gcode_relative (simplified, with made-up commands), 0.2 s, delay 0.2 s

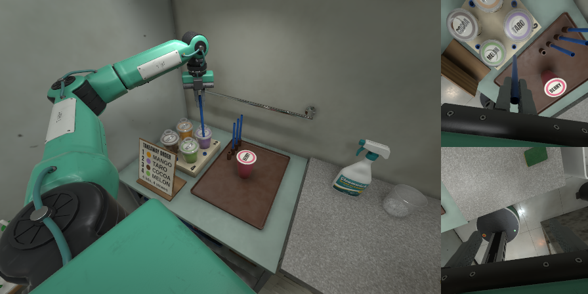R 489 -307 450, 0 0 -100, 0 -100 0, 110. L 559 531 344, 1 0 -100, 71 -71 1, 11. Base. Head 40 42. Camera 119 55 691, 57 48 -67, 64 -77 0

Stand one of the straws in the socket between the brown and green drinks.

T2 G91 G1 X-34.0 Y28.4 Z0.9 A-0.1 B-0.2 C1.3 S8.4
